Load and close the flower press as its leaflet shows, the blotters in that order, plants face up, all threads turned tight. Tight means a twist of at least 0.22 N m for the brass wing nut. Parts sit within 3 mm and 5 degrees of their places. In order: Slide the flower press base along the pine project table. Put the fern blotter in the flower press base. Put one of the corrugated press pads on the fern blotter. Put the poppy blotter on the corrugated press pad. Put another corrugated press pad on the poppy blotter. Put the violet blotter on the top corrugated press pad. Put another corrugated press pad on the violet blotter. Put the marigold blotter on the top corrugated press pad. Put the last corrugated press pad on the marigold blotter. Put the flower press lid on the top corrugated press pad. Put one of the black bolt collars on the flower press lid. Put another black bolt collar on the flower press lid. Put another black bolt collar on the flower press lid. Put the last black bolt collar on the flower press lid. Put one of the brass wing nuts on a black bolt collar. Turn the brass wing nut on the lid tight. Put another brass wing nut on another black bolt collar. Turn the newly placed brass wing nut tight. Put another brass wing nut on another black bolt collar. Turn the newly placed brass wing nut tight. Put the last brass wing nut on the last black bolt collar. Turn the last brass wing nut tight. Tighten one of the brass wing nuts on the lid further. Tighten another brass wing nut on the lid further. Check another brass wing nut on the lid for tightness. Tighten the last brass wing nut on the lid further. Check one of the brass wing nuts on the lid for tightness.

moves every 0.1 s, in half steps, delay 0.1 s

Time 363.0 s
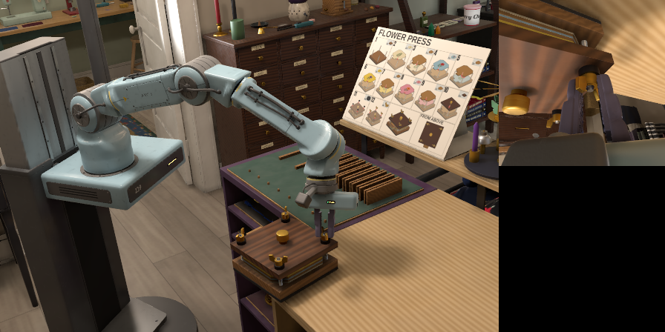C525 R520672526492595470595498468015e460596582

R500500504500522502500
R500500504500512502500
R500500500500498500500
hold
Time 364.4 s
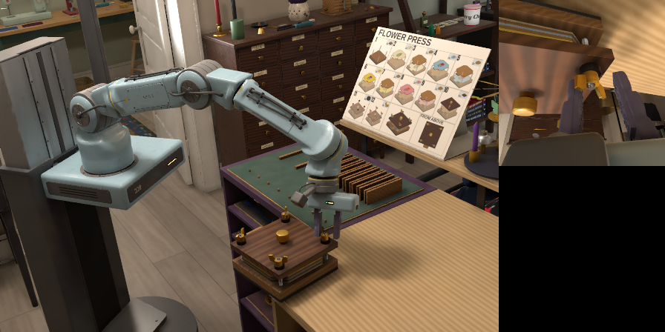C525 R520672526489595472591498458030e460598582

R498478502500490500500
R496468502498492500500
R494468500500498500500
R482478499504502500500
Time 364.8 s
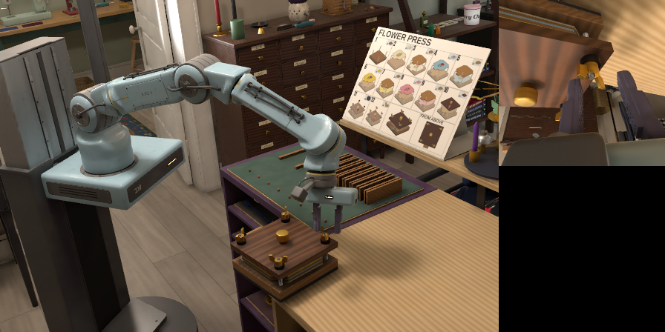C525 R520668526490595471593498462034e459594583

R462492496508506498500
R428502496516514493500
R398502499522520491500
R380500510523524489500
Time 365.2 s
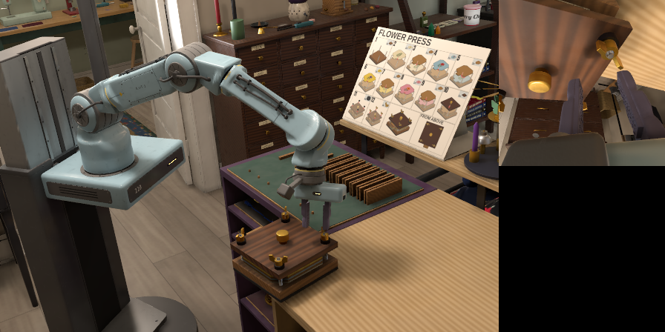C525 R511666526491597477591498458034e453585580

R375500523521528489500
R383500530520528491500
R396500534516526491500
R421500528512520493500
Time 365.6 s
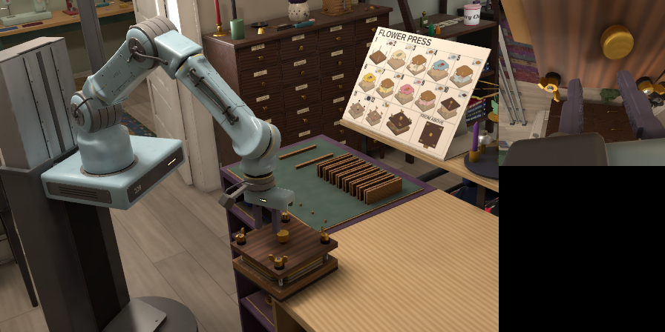C525 R485666530496600494581499441034e435567574

R455500518508512498500
R480502509504506500500
hold
hold
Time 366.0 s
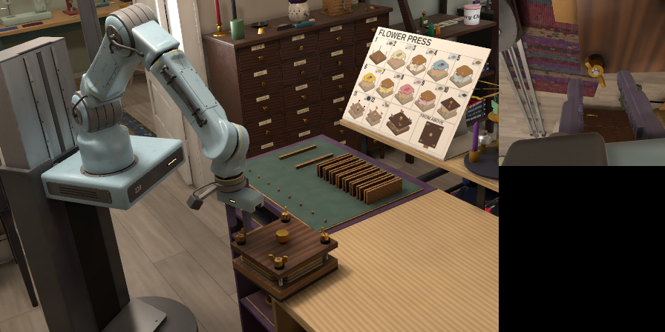C525 R473666534499600500574501433034e427561574

hold
hold
hold
R502520498
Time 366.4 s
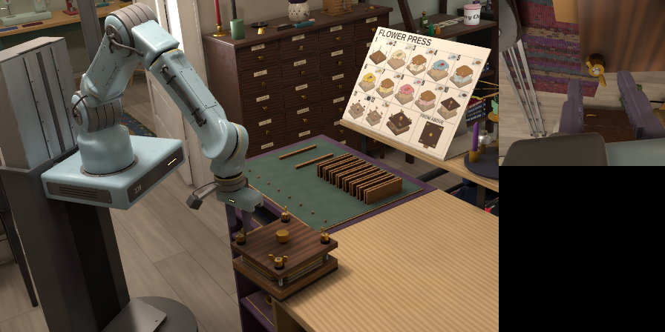C525 R473666534499600500574501433034e427561574

R502538496500498498500
R506536494
R506524494
R506510496
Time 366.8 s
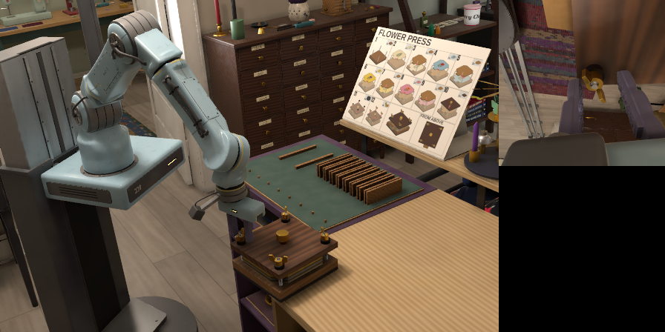C525 R474672533500600500574500433034e429564571

hold
R500500500
hold
R500500500500500500466
hold
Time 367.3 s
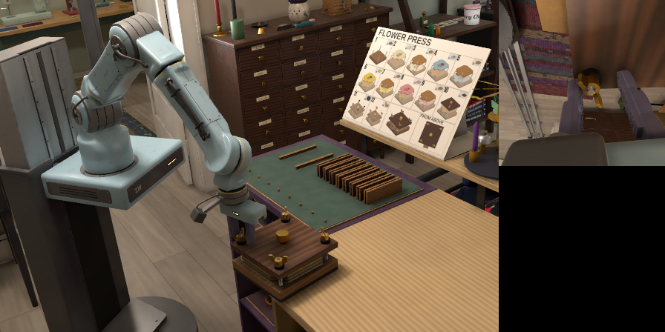C525 R475673532500600500574500433034e429566571

hold
hold
hold
hold
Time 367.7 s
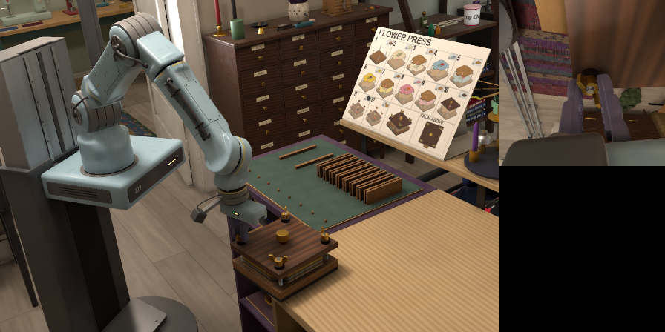C525 R475673532500600500574500433015e429566571

hold
hold
R498500502502514500500
R500500502502526500500
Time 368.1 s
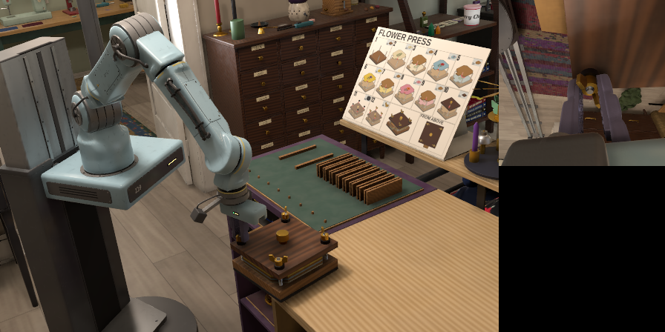C525 R475673532500600500574500432015e429566571

R500500502500532500500
R500500502500532500500
R500500502500532502500
R498500502500530502500
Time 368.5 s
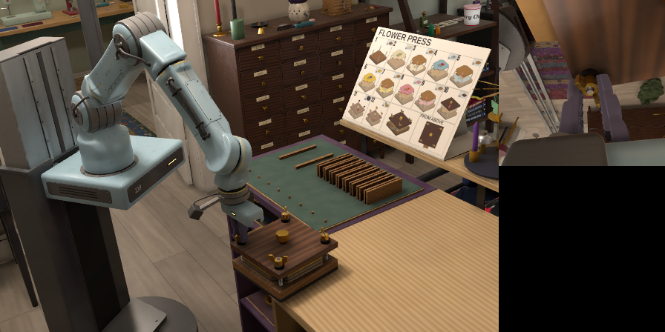C525 R475673533501600500557500418015e431565572

R498500502500520500500
hold
hold
R498500502502512502500
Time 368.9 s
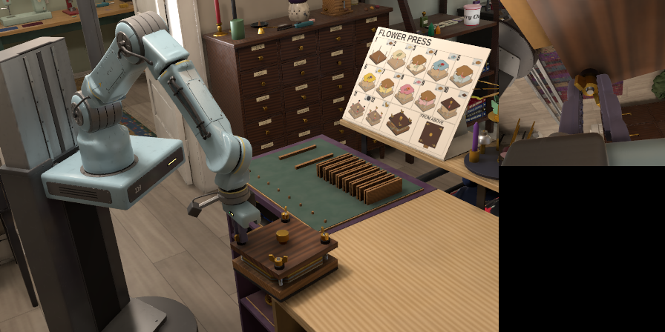C525 R476673533501600500547500412015e432565573

R498500502502520502500
R498500502500524500500
R498500502500522500500
R498500502500514502500
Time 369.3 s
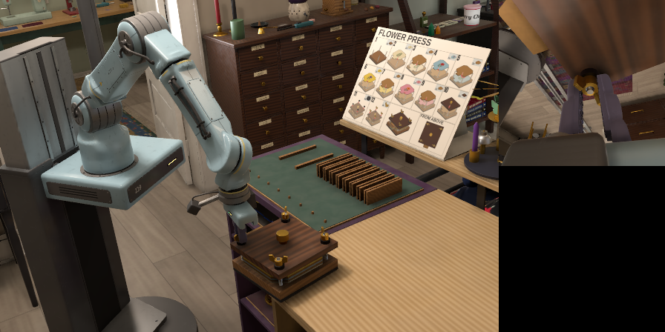C525 R476673533501600500536500407015e433565574

hold
hold
R500500502502516500500
R500500502502528500500
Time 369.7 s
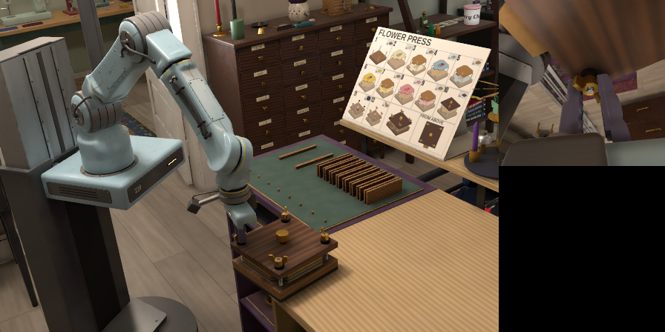C525 R476673533500600500531500405015e434565575

R500500502500532500500
R502500502500534500500
R502500502500534500500
R502500502500532500500
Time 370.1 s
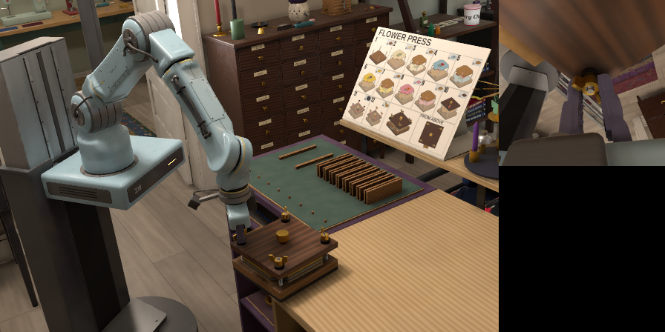C525 R476673533501600500509500400016e435565576

R502500502502520500500
R500500502502510502500
hold
hold
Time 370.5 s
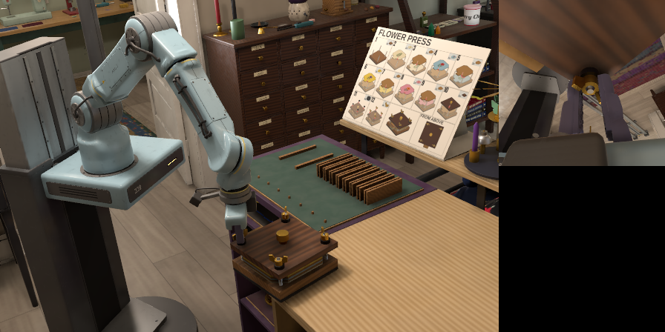C525 R476673533501600501498501400016e436566577

R500500502500502500514
hold
hold
hold
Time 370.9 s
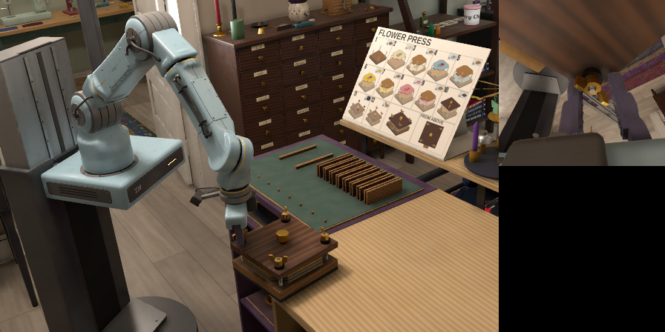C525 R476673533501600501498501400030e437566577

hold
hold
R498488502500494500504
R498476504500490500500
R498466504
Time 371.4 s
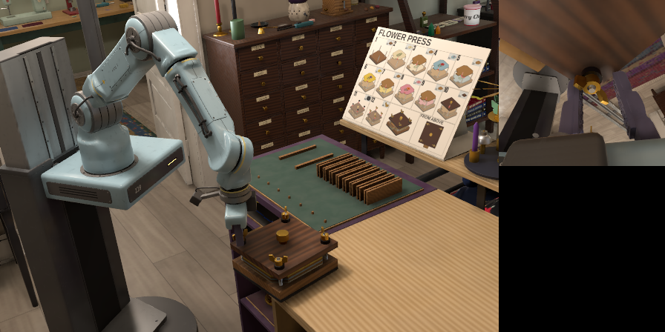C525 R476672533500600501499501400030e436565577

R502462500
R513474485498510498500
R530490462496526494500
R554502431493548486500
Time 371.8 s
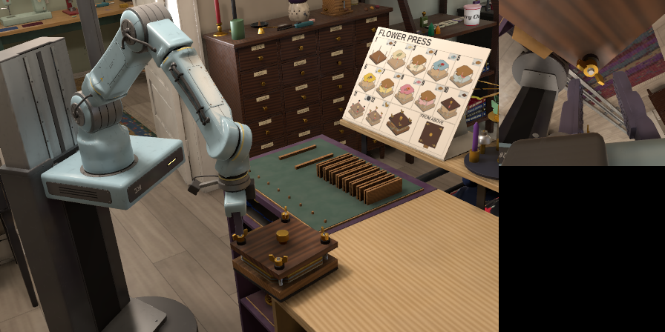C525 R477665533501600500499500400032e435562579

R573502410493566480500
R577502410493568480500
R572502422493560480500
R553500445495544484500
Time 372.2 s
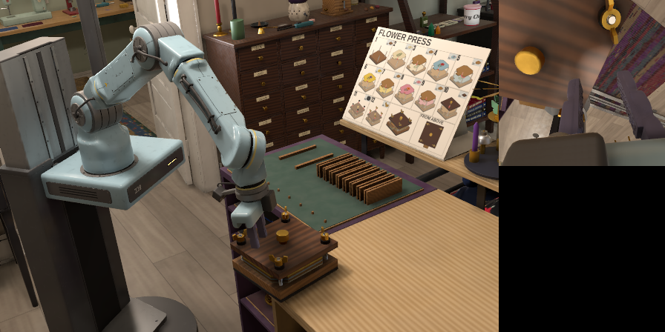C525 R491665516511599493458498409034e441573575

R532500466497526488500
R515500485498512494500
hold
hold
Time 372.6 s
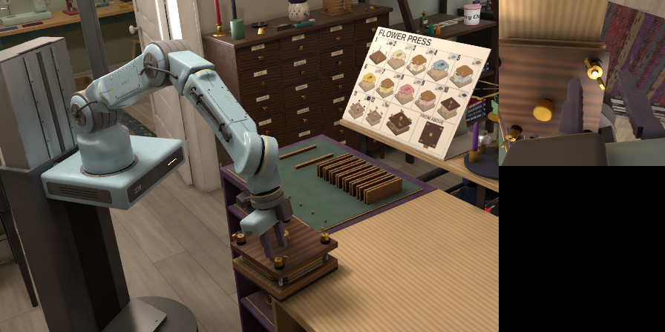C525 R499665508517598487438501421034e444581573

hold
R500518500
R498536498
R496538496
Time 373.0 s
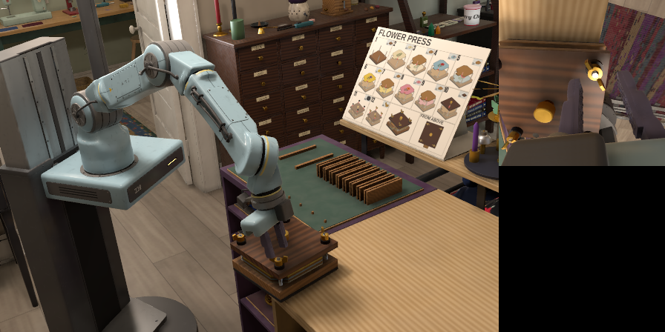C525 R499666508517598487438500421034e445581572

R494526494
R496510494
hold
R500500500
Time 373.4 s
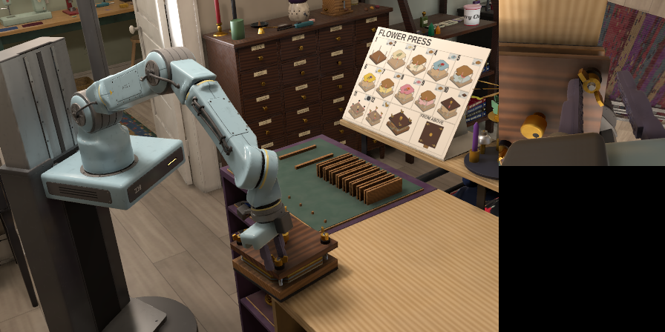C525 R498672507517598487438500421034e445585571

hold
R500500500500500500466
R500500500
hold
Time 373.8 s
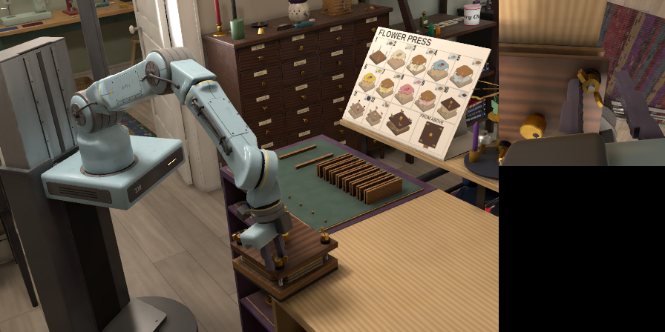C525 R498672507517598487438500421027e445585571

hold
hold
hold
hold
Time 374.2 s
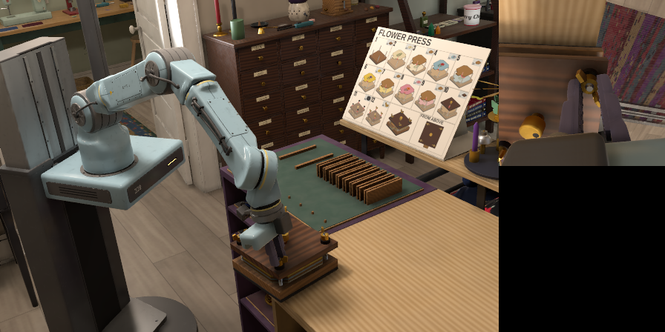C525 R498672506517598487438500421015e445585571

hold
R502500502502512500500
R502500500502526500500
R504500500500530500500
R502500500500532500500
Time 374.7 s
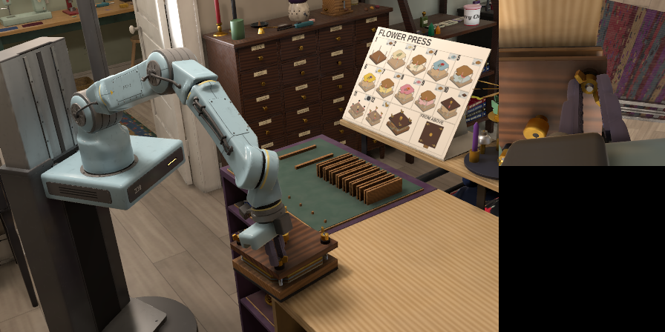C525 R498672506516598486431501427015e446585572

R502500500500534498500
R502500500500532498500
R502500500500522500500
R500500500500498500500
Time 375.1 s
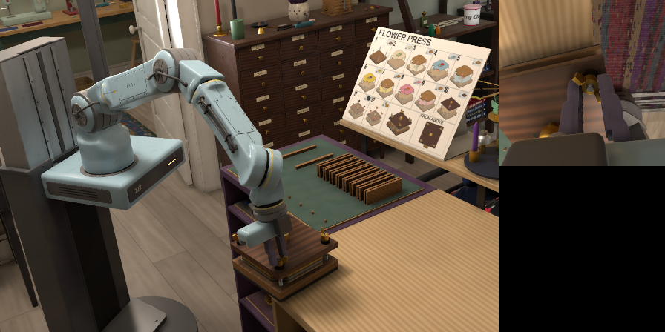C525 R498672506513598484418502443016e449586574

hold
hold
hold
hold
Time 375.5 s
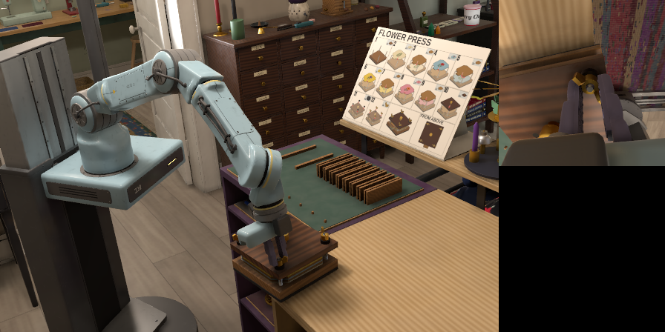C525 R498672506514598484419502441016e448586573

R500500500498502500514
hold
hold
hold
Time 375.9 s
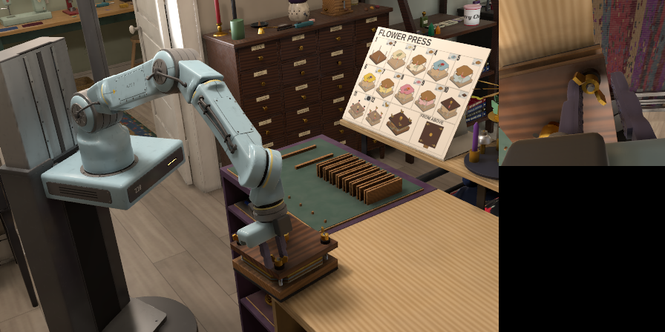C525 R498672506514598484419502441030e448586573

hold
hold
R500488500500494500530
R502476502500490500500
R502466502500492500500
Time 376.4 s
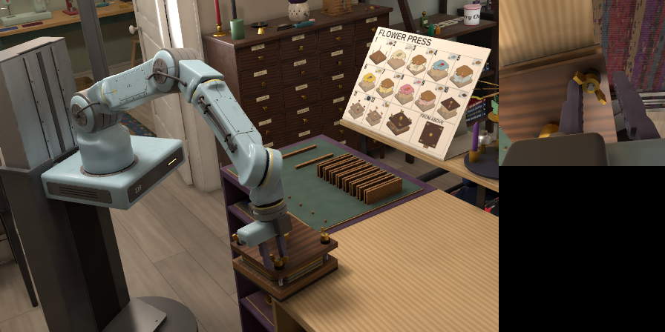C525 R498671506514598484420502440032e448585574

R502464506
R493464512
R479464525
R460448542
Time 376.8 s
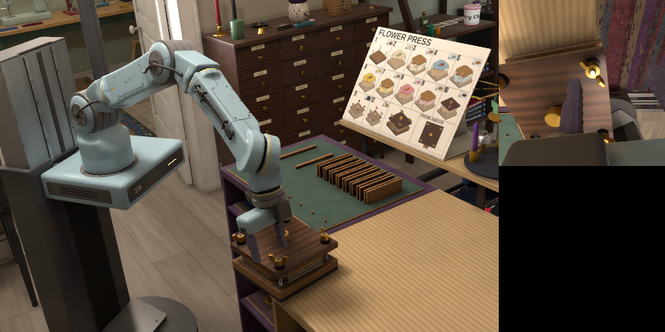C525 R498664508515598484422502437060e447580575

R445428559
R441422563
R449432557
R464454540
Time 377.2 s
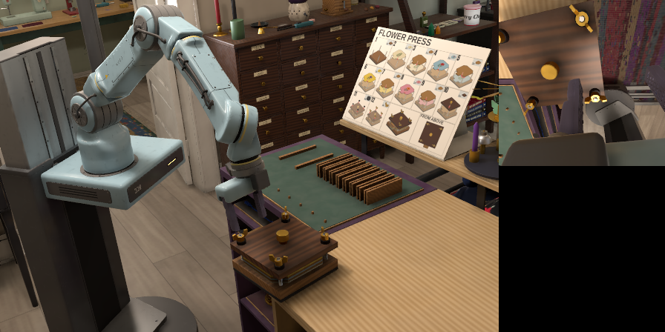C525 R488650519515598484422502437060e439560585

R475470525
R489488511
R498496504
hold
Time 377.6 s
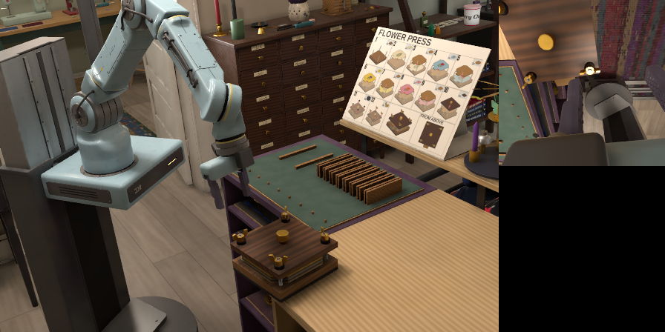C525 R482643525515598484422502437060e434552591

hold
hold
R500500500500502500500
hold
hold
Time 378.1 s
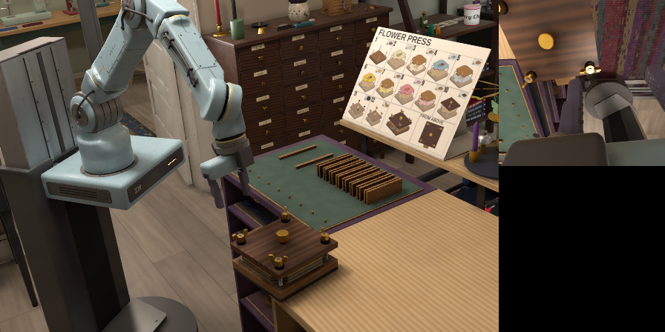C525 R482643525515598484422502438060e434552591

hold
hold
hold
hold
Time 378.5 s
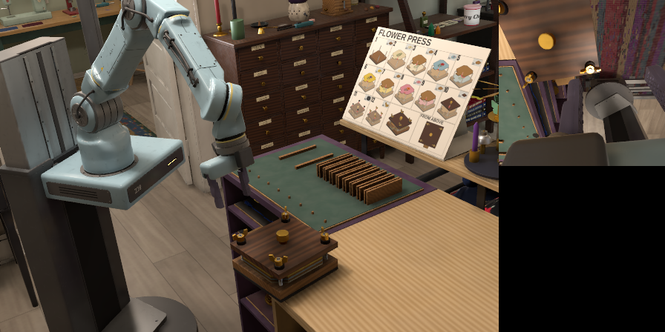C525 R482643525515598484422502438060e434552591

hold
hold
hold
hold
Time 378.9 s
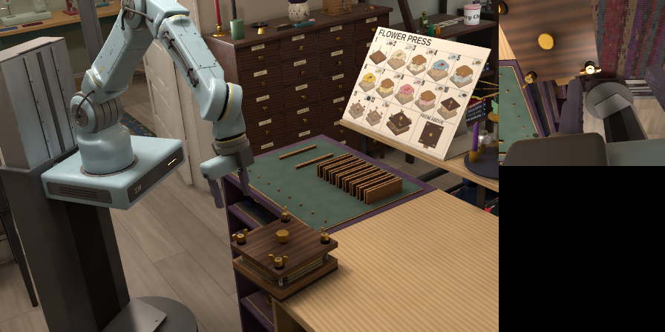C525 R482643525515598484422502438060e434552591

done
